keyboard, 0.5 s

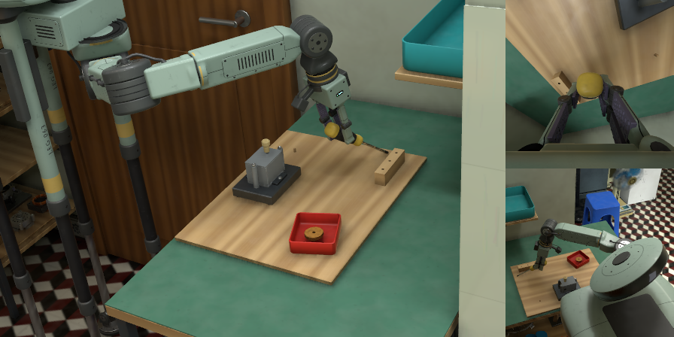R 87 889 1570, 20 97 13, -55 0 84, 31. Base. Camera 1008, -6 52 85, 99 11 0

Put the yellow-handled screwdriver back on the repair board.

> a21 f49 s13 k4 j7 x31
